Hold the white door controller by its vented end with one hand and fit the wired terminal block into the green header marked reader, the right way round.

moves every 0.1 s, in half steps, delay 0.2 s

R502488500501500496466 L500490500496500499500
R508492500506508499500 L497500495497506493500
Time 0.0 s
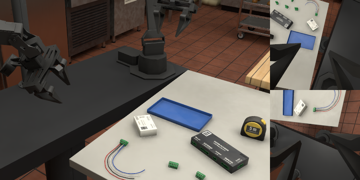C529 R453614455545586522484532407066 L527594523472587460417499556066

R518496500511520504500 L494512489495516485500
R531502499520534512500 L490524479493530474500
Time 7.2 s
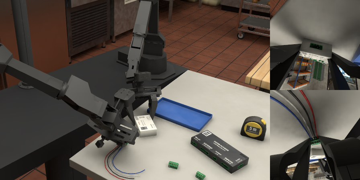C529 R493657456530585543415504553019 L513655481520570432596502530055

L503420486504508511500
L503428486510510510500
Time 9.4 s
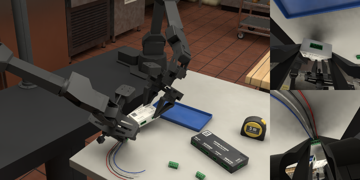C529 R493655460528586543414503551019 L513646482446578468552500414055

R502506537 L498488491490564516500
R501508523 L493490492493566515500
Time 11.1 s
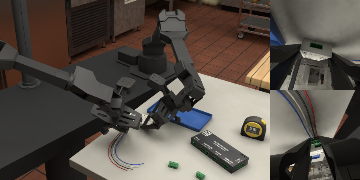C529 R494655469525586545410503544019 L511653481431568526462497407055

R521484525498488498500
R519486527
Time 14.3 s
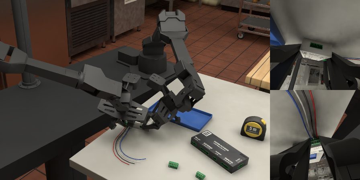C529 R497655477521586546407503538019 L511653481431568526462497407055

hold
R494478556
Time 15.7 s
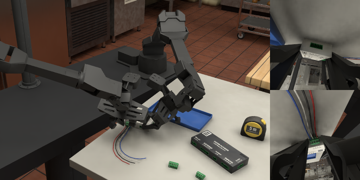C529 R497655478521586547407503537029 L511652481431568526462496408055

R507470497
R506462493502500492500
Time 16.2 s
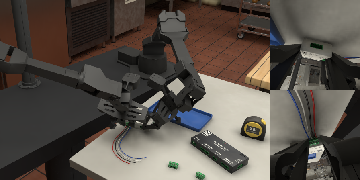C529 R497655478522586547407503537025 L511652480431568525462496408055

R503446484
R506446493503502488490
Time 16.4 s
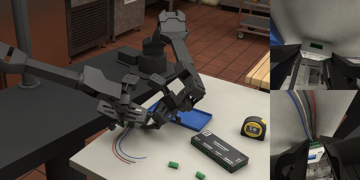C529 R497656476521586547407503537025 L511652480431568525462496408055

hold
hold
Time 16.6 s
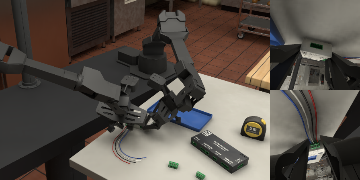C529 R496656475521586547407502537025 L511652480431568525462496408055

hold
hold
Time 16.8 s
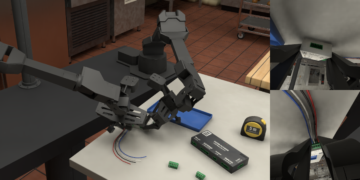C529 R496656474521586546407503537016 L511652480431568525462496408055

R509456508504500493500
R512466513503502495500
R511474517
R511482517501500496500
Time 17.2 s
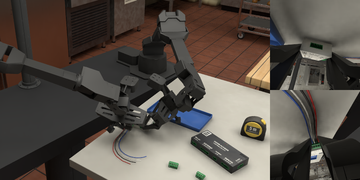C529 R496656474521586546407503537016 L511652480431568525462496408055

R509486516
R508486520 L499474494
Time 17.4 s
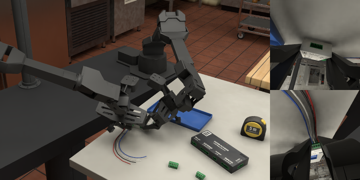C529 R496656474522586546408503538016 L511652480431568525462496408055

R504482538505498495500 L490470490493498503500
R502476556509496496500 L479468485491498504500
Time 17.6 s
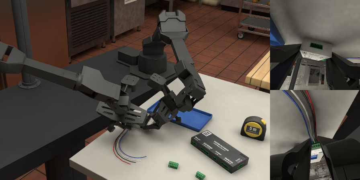C529 R497656474522586546408503538016 L511652480431568525462496408055

R499472569511494494500 L469466483490498506500
R495470579511494494500 L463464480
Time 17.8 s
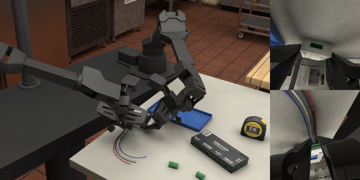C529 R497656475522586546408503538016 L511653480431568525462496408055

R491468588514492493500 L458462477490496508500
R490466594514492493500 L455462474
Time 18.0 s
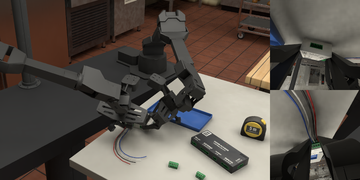C529 R497656475522586546408503539016 L511652480431568525462495408055

R489464598 L451460473488494510500
R487464599516492493500 L449460473
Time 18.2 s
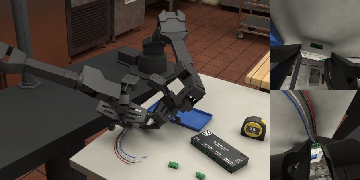C529 R497656476522586547408503538016 L511652480431568525461495408055

R487464599
hold
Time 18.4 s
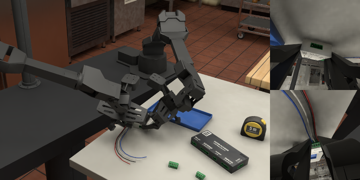C529 R497655477522586547408503538016 L511652480431568526461495408055

R488466592
L450460475492494509490
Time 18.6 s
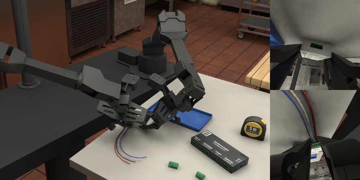C529 R497655478522585548407503538016 L511652480431568525461494408056

R494468574 L450460475492494509490
R495468571 L450460475492494509490
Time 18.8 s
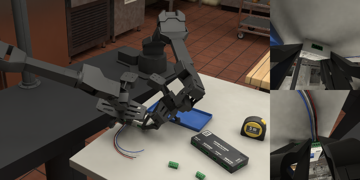C529 R496655480522585548407503536018 L511652480431568525461494408057

R498470555510498494500 L460462479492494507500
R501474533507500495500 L471466481495494505500
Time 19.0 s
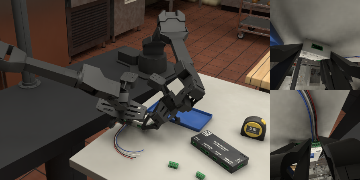C529 R496655480521585548407503536018 L511652480431568525461493408057

R505476505503502497500 L486470489496494501500
R511476480499504496500 L499474494498494500500
R512478474 L503474495498496498500
hold
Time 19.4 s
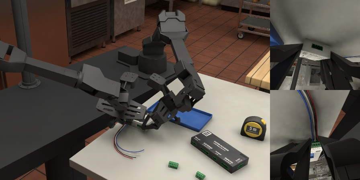C529 R496655480521585548407503536017 L511652480431568525461493408057

R510476484
hold
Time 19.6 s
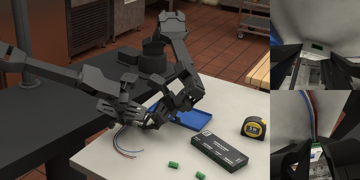C529 R496655479521585547407503537017 L511653480431568525462495408057

hold
hold
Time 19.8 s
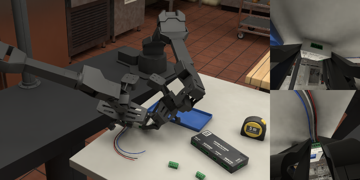C529 R497656477522585547407503538017 L511652480431568525462495408056

hold
R505476497501500496511
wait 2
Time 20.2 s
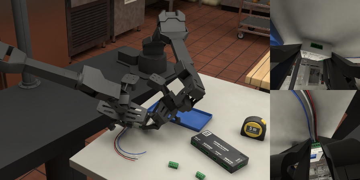C529 R497656477522585547407503538017 L511652480431568525462495408055

hold
R507472504
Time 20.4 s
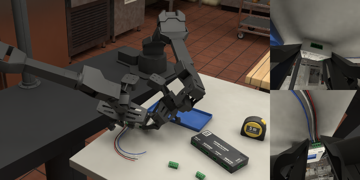C529 R497656477522586547407503538028 L511653480431568525462495408055

R508468510501500494500
R509458514504500493500
R513442517504500489500
R513436517
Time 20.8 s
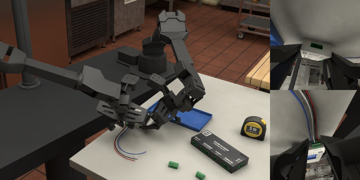C529 R497656476522586547407503538028 L511653480431568525462495408055

hold
hold
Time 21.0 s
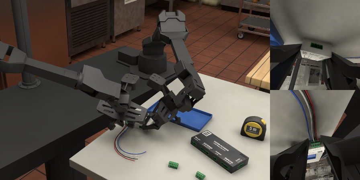C529 R497655477522586547407503538028 L511653480431568525462495408055

hold
hold
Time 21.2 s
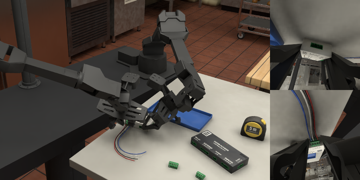C529 R497655478522585547408503538028 L511653480431568525462495408055

R511444506503500488472
hold
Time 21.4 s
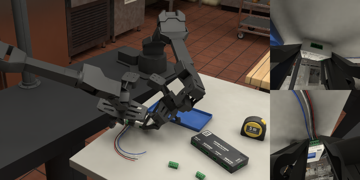C529 R497655478522585547408502538028 L511653480431568525462495408055

hold
hold
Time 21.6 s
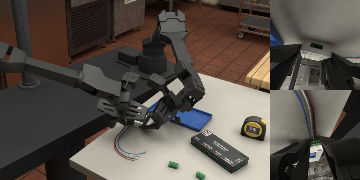C529 R497654478522585547408503538020 L511652480431568525462495408055

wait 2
R510444502 L505476495
R511444496503500488500 L507476497
R512446490501500488500 L509476498
R514446485 L510478500496500499500
R514448483501502488500
hold
R513450486500502490500 L509476498
R512454492502500490500 L508476493494500499500
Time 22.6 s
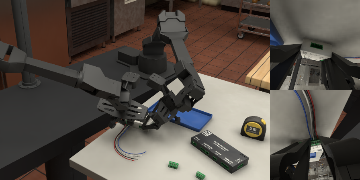C529 R497654478522585547408503538019 L511652480431568525462495408055

R511460498 L504474491492500500500
R509464504502500492500 L503474488
R509466506 L503474488490500500500
hold
L501474488
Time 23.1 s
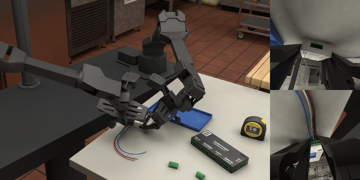C529 R497654478522585547408503538019 L511652480431568525462495408055

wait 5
R506464520506498493500 L495472487491498502500
R503464531 L487470483
R501462541508496491500 L481468482489498504500
R498462547 L478468481
R498464549508492491500
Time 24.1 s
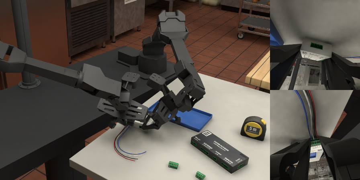C529 R497654478522586547408503538019 L511652480431568525462495408055

R498466549508488491500
R500468547508486493500
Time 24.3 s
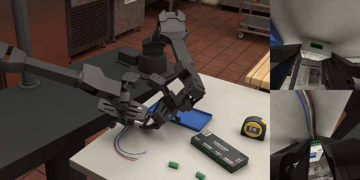C529 R497654478522585547408503538019 L511652480431568525462495408055

R500470547508486493500
R502472546509488496500
